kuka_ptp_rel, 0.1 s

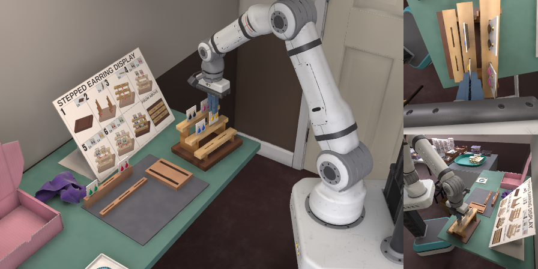R joints 48 29 102 0 51 -98, 409 -392 149, -3 2 -100, 77 -64 -3, 2. Torso joints 482. Base. Camera 387 1021 1111, 4 -80 -60, -100 -4 -1

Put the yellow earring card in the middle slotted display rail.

PTP_REL {A1 -0.03, A2 0.15, A3 0.23, A4 -0.01, A5 -0.38, A6 0.03}
GRIP(0.0)
